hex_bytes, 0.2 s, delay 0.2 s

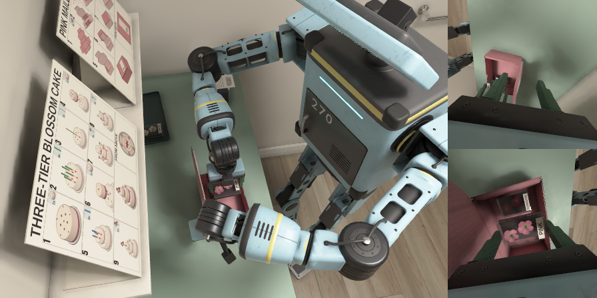R 3 1070 582, 2 100 0, 98 -2 21, 89. L -37 950 375, -6 97 25, -97 1 -25, 60. Base. Camera 1184, 0 83 56, 100 0 0

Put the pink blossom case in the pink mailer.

7F48017F880080080037B80080080080080080073C800800800
